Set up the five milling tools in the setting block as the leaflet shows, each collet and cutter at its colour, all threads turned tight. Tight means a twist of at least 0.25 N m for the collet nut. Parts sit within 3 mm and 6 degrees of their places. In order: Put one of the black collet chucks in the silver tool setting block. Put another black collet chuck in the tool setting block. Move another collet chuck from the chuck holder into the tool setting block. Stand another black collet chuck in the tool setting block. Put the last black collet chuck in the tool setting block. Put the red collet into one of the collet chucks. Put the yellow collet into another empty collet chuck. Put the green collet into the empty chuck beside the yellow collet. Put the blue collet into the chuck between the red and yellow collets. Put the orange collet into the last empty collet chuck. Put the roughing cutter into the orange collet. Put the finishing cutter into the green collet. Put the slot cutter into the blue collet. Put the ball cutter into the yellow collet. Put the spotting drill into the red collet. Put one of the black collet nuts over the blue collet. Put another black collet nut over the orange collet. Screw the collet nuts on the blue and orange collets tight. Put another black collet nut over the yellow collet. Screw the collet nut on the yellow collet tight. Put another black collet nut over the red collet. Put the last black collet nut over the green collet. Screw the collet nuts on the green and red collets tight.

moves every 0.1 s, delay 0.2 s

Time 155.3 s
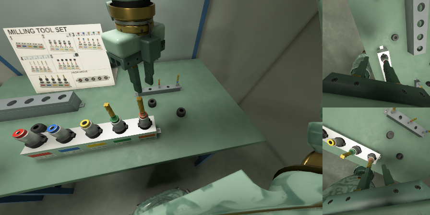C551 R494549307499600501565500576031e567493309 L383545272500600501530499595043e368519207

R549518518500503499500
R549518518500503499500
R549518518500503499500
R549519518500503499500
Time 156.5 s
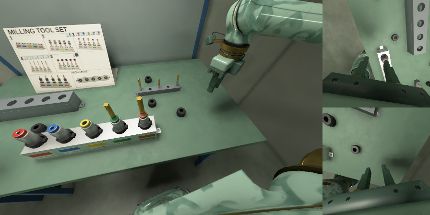C551 R556571330498600500575501566031e619523294 L383545272500600501530499595043e368519207

R527510509
R515505505501501499500
hold
hold
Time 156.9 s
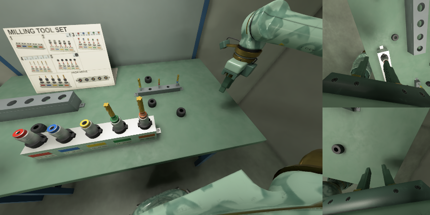C551 R567575334499600501577501564031e624529288 L383545272500600501530499595043e368519207

hold
hold
B500500502
B502505510
B504514526
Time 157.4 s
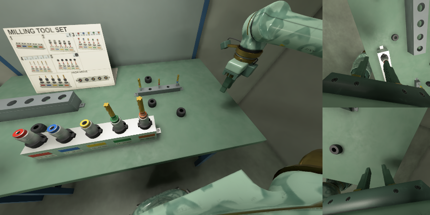C551 R568575334499600501577500564031e623529288 L383545272500600501530499595043e368519206

B507522543
B509529556
B510533563
R500500499 B509533564
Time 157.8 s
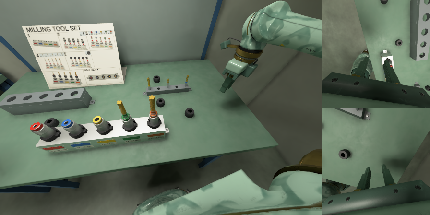C551 R568575334499600501577500564031e620529291 L383545272499600501530499595043e366519203

B509531559
L501499499 B508525548
B505516531
B502507514
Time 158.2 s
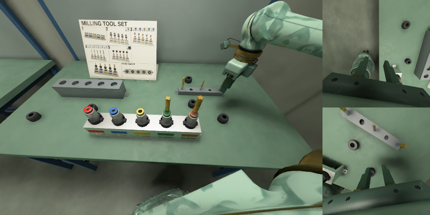C551 R568575334499600501577500564031e622529290 L383545272500600501530499595043e367520205

hold
hold
hold
hold
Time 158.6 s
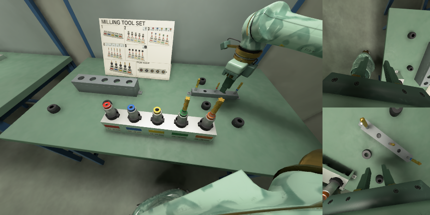C551 R568576334499600501577500564031e623529288 L383545272500600501530499595043e368519207

hold
R502500500
R509500505500502500500
R519499511500505500500
